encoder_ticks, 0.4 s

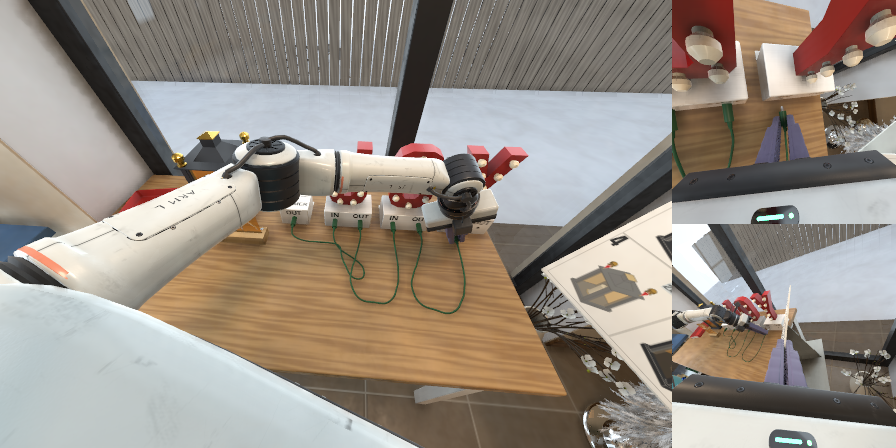R joints 86 90 -68 65 -40 87 -36, 462 -522 301, 54 68 -50, 47 -73 -49, 3. L joints 81 -1 -92 64 -111 60 -90, 591 -126 37, 36 -30 -88, 27 -87 41, 13. Torso joints 282. Base. Head 21 48. Camera 143 29 489, 62 24 -74, 37 -93 0
3025,3068,1269,2782,1597,3042,1643,3,2971,2035,1001,2773,788,2725,1026,13,282,0,0,2048,2292,2595

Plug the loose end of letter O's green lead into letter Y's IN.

3025,3067,1270,2781,1598,3044,1645,0,2969,2029,1003,2755,793,2723,1010,0,282,0,0,2048,2292,2595
